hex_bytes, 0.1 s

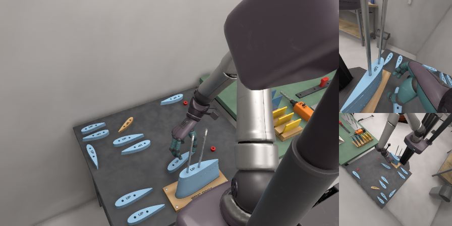R 104 883 668, 17 94 -30, -87 0 -49, 50, tips 15 14 124, 24 79 125, 6 79 125, -10 41 66, -21 39 59. Base. Camera 1041, 3 71 71, 100 -4 0

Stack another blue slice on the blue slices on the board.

7AF8048378978036847AD800800800800800800800800800800800800800800800800800800
